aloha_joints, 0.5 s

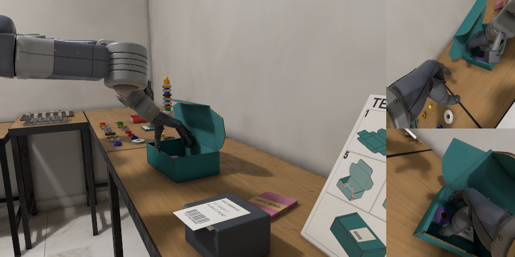R joints -4 82 -104 70 40 -63 86, 565 113 816, 12 2 -99, 98 14 12, 89, tips 15 -5 124, 21 100 125, 4 99 126, -12 99 122, -27 96 107. L joints 74 99 -91 102 95 -50 6, 500 289 951, 0 -1 -100, -92 38 0, 42, tips 15 -8 124, 15 -85 125, 6 -43 74, -10 -40 66, -21 -39 60. Torso joints 509. Base. Camera 271 -930 1095, 33 92 -20, 94 -34 -3
[1.296, 1.726, -1.586, 1.776, 1.661, -0.878, 0.107, 0.43, 0.015, -0.008, 0.124, 0.015, -0.085, 0.125, 0.006, -0.043, 0.074, -0.010, -0.040, 0.066, -0.021, -0.039, 0.060, -0.073, 1.425, -1.817, 1.230, 0.703, -1.106, 1.496, 0.93, 0.015, -0.005, 0.124, 0.021, 0.100, 0.125, 0.004, 0.099, 0.126, -0.012, 0.099, 0.122, -0.027, 0.096, 0.107, 0.509, 0.000, 0.000, 0.000]

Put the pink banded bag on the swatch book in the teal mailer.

[1.296, 1.723, -1.591, 1.777, 1.656, -0.873, 0.108, 0.43, 0.015, -0.008, 0.124, 0.015, -0.085, 0.125, 0.006, -0.043, 0.073, -0.010, -0.040, 0.066, -0.021, -0.039, 0.060, -0.009, 1.556, -1.797, 1.645, 0.635, -1.396, 1.717, 1.00, 0.015, -0.012, 0.123, 0.021, 0.106, 0.124, 0.004, 0.105, 0.125, -0.012, 0.107, 0.122, -0.028, 0.104, 0.102, 0.511, 0.000, 0.000, 0.000]
